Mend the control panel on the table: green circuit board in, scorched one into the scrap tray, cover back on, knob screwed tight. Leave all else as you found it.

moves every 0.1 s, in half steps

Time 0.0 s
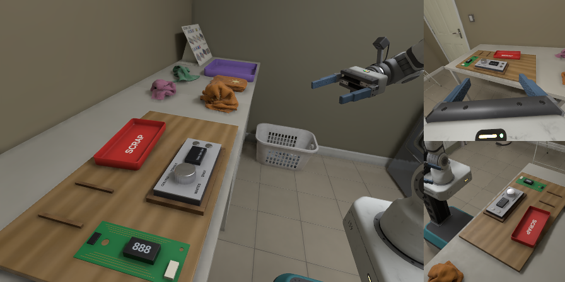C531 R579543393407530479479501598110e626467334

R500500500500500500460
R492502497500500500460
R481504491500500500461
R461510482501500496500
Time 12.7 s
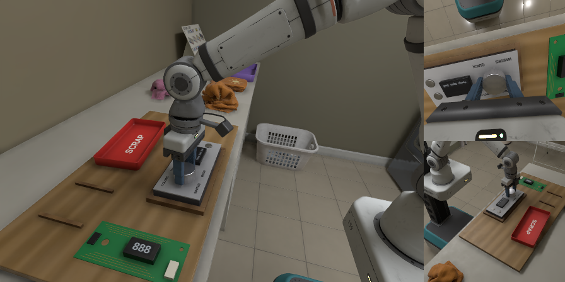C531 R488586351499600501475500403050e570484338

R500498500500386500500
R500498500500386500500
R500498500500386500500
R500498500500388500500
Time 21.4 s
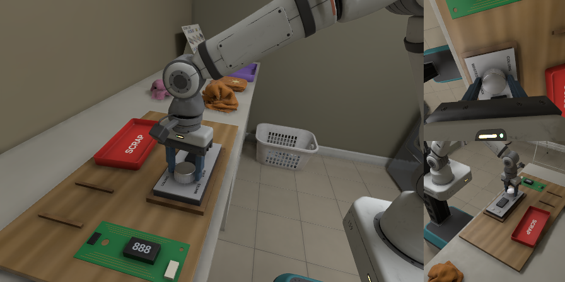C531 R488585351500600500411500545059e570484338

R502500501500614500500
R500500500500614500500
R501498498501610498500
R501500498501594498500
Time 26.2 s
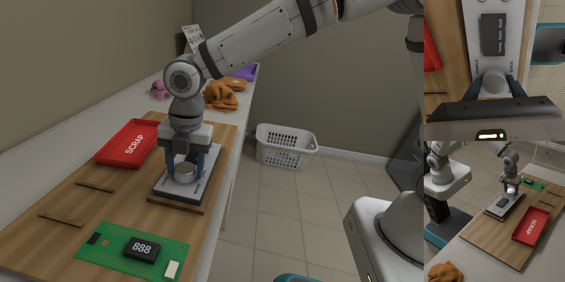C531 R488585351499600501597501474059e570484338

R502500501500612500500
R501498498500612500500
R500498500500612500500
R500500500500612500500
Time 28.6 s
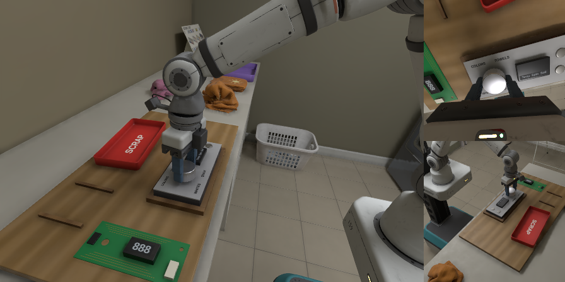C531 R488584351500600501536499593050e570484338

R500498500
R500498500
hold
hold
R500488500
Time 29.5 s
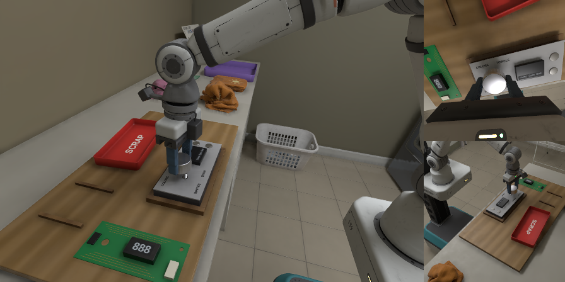C531 R484578351500600501542499591050e570484338

R450494501500574500500
R450500501500592500500
R453500500500600500500
R454498501500602500500
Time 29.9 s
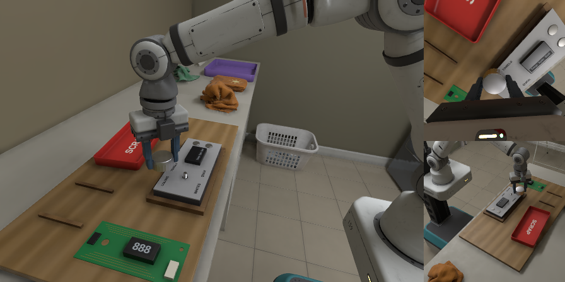C531 R474578352500600500590500544050e562490338

R452498502500602500500
R449500502502600501500
R447504501502592501500
R450516501500564500500
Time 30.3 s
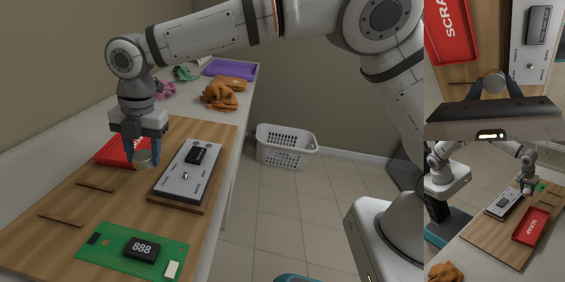C531 R463578352500600501597500477050e554498339

R454526501500534500500
R472530502
R490526500
R500514500
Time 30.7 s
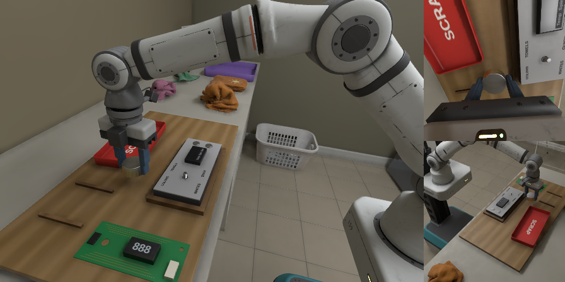C531 R458584352500600501595500468050e548505339

hold
hold
hold
R502508501
R502520501
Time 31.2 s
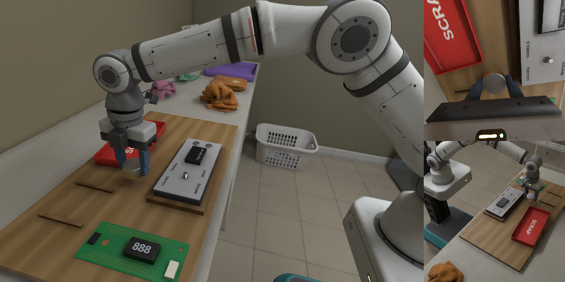C531 R458585352500600501595501469050e547505339

R500534500
R500540500
R500536500
R502526501
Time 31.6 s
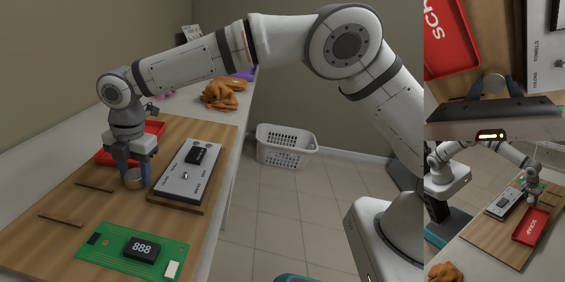C531 R458594352500600501595500469050e546507340

R500512500
R501504498500502500512
hold
R500502500500500500500
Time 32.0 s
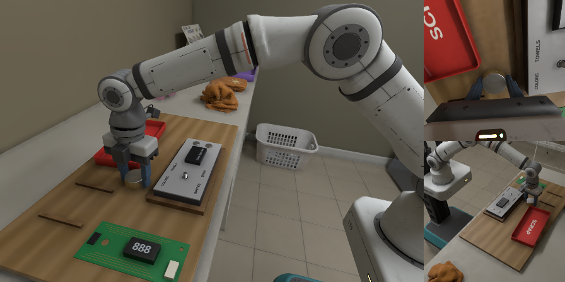C531 R458595352499600501595501468055e546507340

hold
hold
hold
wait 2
R500486500
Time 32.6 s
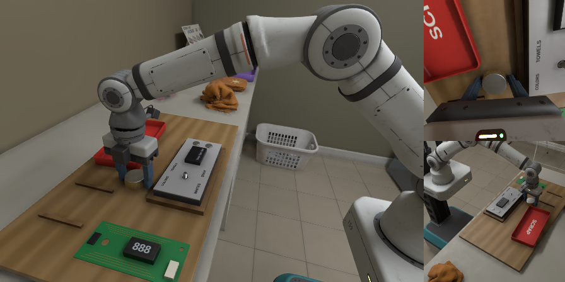C531 R458595352499600501595501468062e546507340

R502472501
R506450502
R515438506497502500520
R535442516492520504500
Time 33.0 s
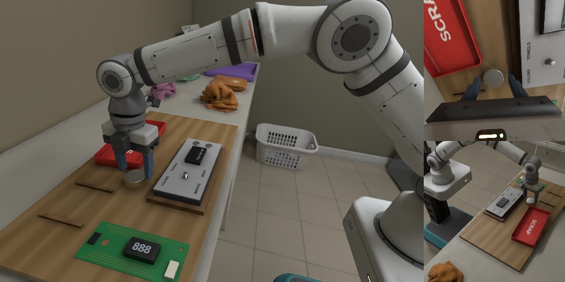C531 R459585353499600500595501468063e549504340

R554460525485542507500
R557474527476562512500
R550482527473576520500
R546486526475584524500
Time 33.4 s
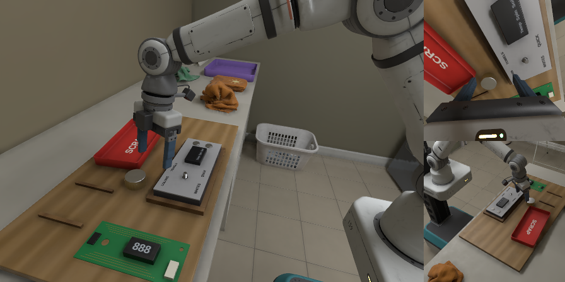C531 R470579358487598488573501432082e563490344

R543486526478584526500
R540486530483582530500
R541486532489580532500
R542486533494578532500
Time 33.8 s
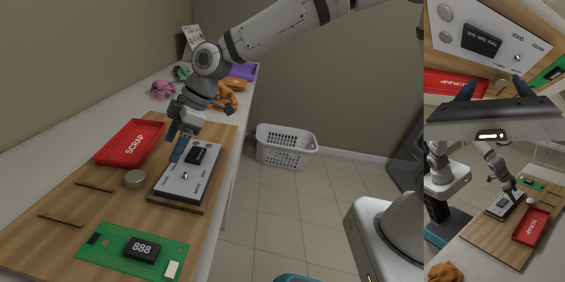C531 R478577363462592490528501404082e581479344

R546486536499572532500
R552488538502554524500
R552492533501536516500
R538504526501518508500
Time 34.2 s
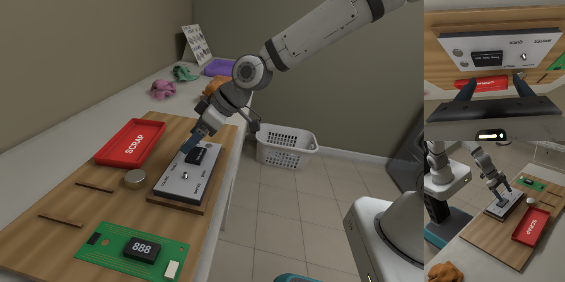C531 R490574371443581512479500402082e594472340

R521512513502506501500
R508512503
R502504501
hold
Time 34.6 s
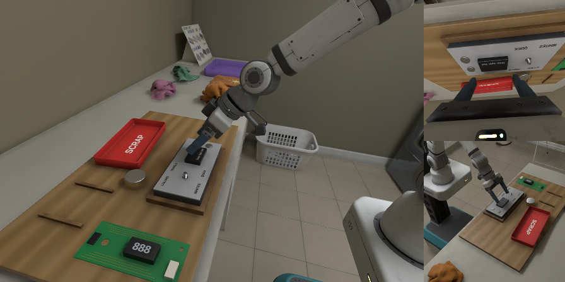C531 R492576373443581514476500403082e595472340

hold
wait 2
R500502500
R498502499
hold
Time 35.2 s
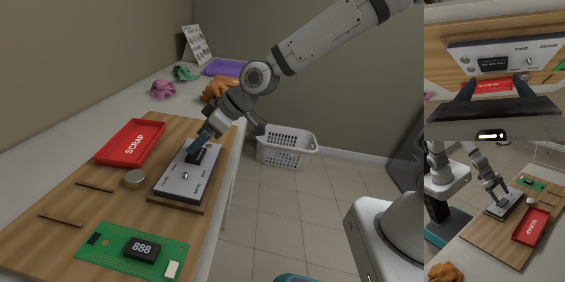C531 R492576373443581514477500403082e595472340

hold
hold
R500508500
R500520500
R500532500
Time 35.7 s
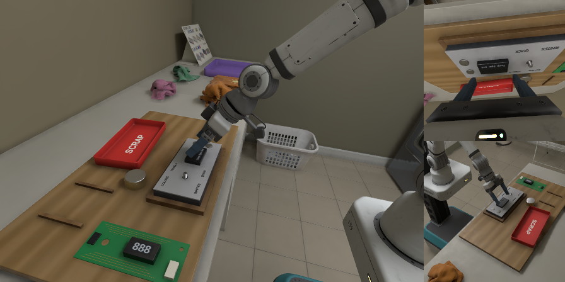C531 R492579373443581514477500403082e593473340

R500538500500500500495
R501534498
R500524500500500500495
R500512500500500500495
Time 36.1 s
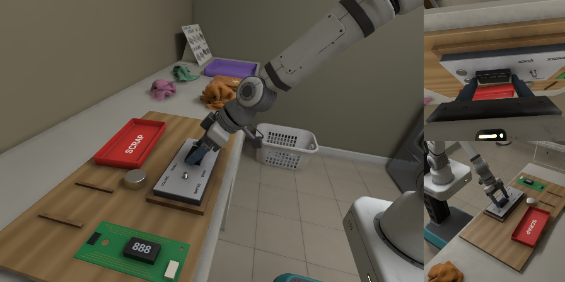C531 R492585373443581514477500403077e589474342

R502506501500500500495
hold
R500498500502500501495
R500498500500500500495
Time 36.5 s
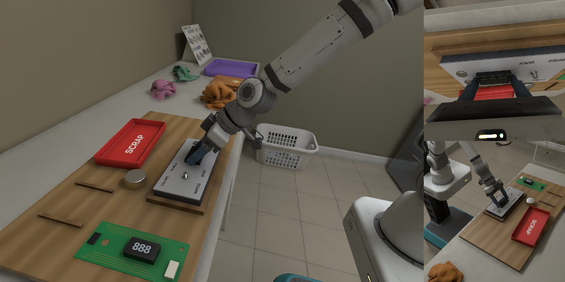C531 R492586373442581514477501403071e589474342

R501500498500500500500
R500500500
R500498500500500500495
R500498500500500500504
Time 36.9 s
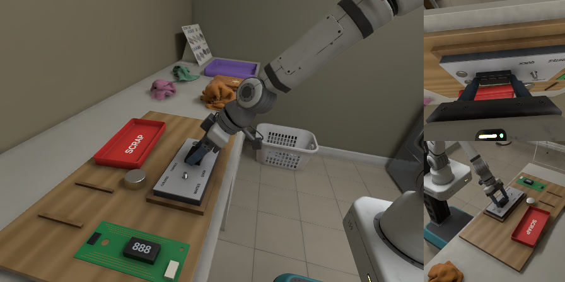C531 R492586373443581514477500403070e589474342

hold
hold
hold
R500488500
R500474500
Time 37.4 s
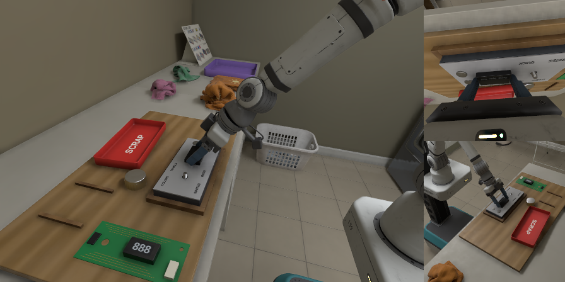C531 R492585373443581514477501403070e589474342

R500460500
R502452504
R504452518
R510460537
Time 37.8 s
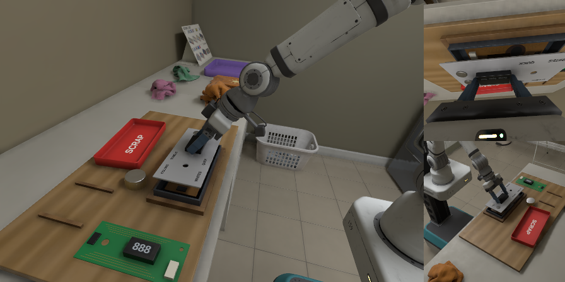C531 R492576374443581514477501403070e595472340

R516476566
R521490590
R524500607
R526500610
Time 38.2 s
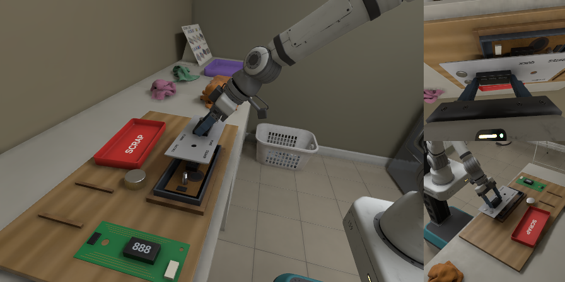C531 R497573392443581514477500403070e596472346

R527500612
R527500612
R527500612
R526500610
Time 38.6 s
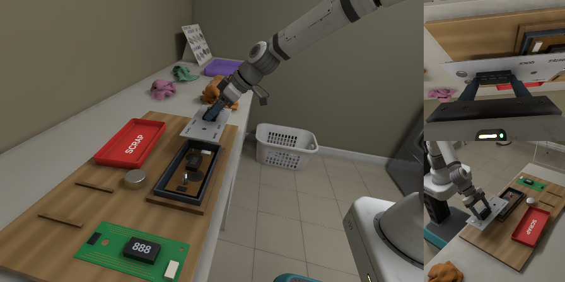C531 R503573416443581514477500403070e595475356

R524502607
R522510598
R520528571
R513544544
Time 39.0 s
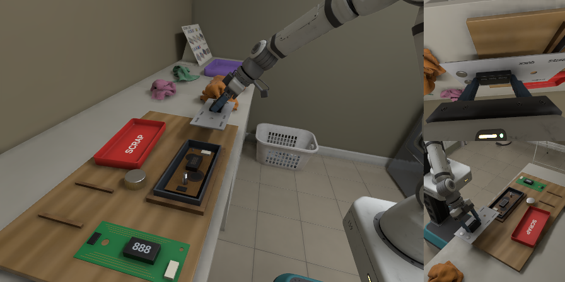C531 R507576436443581514477501403070e593480367

R506544519
R502534504
R501516498
hold
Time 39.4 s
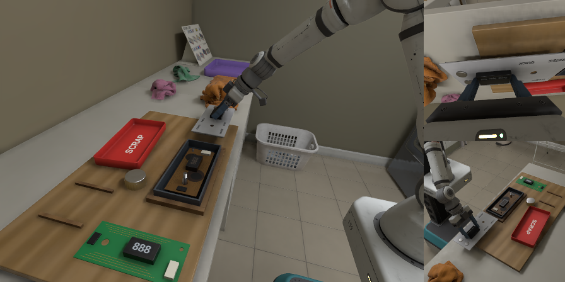C531 R508583438443581514477501403070e591483371

hold
hold
R501506498
R500516500
R500530500
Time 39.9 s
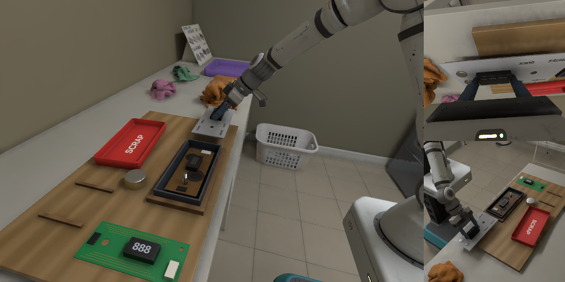C531 R508585438443581514477501403070e590483372

R500536500
R501530498
R501522498
hold
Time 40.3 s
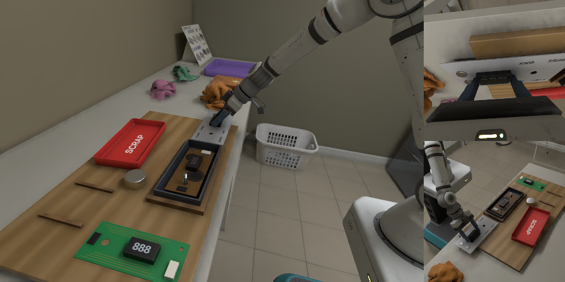C531 R508591438443581514477501403070e588486374

R500504500500500500513
hold
hold
hold
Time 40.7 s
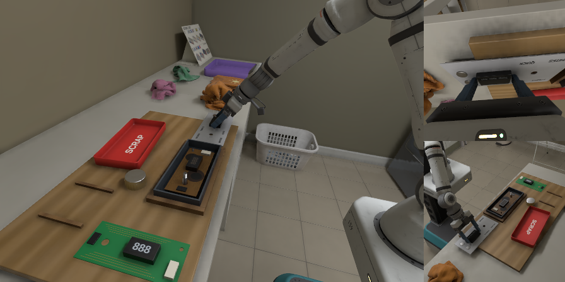C531 R508592438443581514477501403082e588486374

hold
hold
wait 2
R498488499
R500474497500500500495
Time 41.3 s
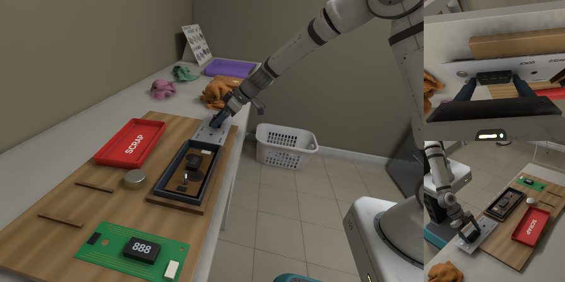C531 R508591438443581514477501403083e588486374

R497458490
R495452476500500500495
R486462448500500500495
R481478421
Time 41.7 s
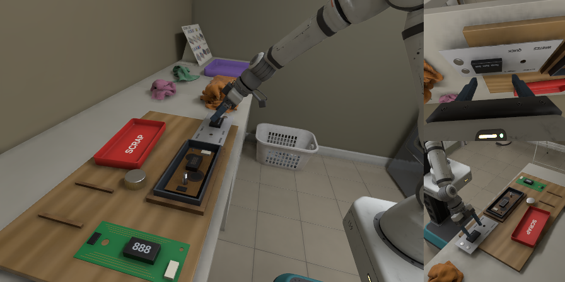C531 R507583432443581514477501403078e591481368

R478488402500500500495
R476488393500500497496
R474488390
R474488390
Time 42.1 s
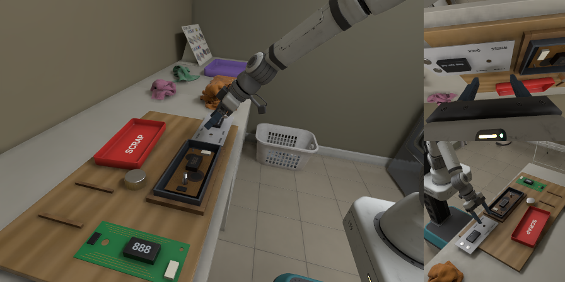C531 R501580410444581515476501403070e592476356

R474490390498500499500
R474488390497500498500
R474488390
R475490392500498497500
